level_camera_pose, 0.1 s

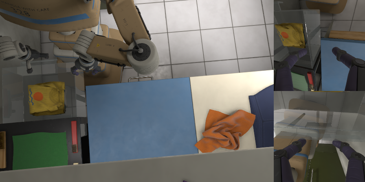R -496 1117 309, -1 99 14, -99 0 -10, 60, tips 0 -38 146, 0 38 146. L -234 1015 210, -25 96 -16, 96 26 9, 57, tips 0 37 146, 0 -37 146. Base. Camera 1972, 0 99 12, 100 0 0
R376779327499599514401500490060t500500500i500500500 L442754303475596484596526509057t500500500i500500500 B500500500

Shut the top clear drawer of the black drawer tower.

R376779325499599511401500490060 L442754303475595484596526509058
